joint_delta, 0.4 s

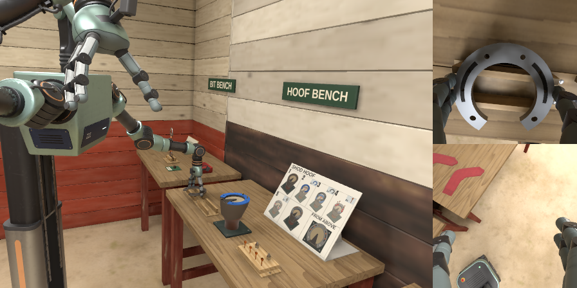R joints 42 100 112 -92 112 -46, 371 -541 635, 33 -34 -88, -54 -83 12, 126, tips 0 -75 146, 12 74 147, -12 74 147. L joints 21 39 49 37 -78 92, 453 585 41, 0 0 -100, 46 -89 0, 123, tips 0 70 146, 12 -69 148, -12 -71 147. Torso joints 840. Base. Camera 504 -986 675, 3 97 -22, 100 -2 4

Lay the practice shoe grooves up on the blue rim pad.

R510486500490514498500i500500500m500500500 L469528607526435553484t500469504i500523504m500525505 B500500500
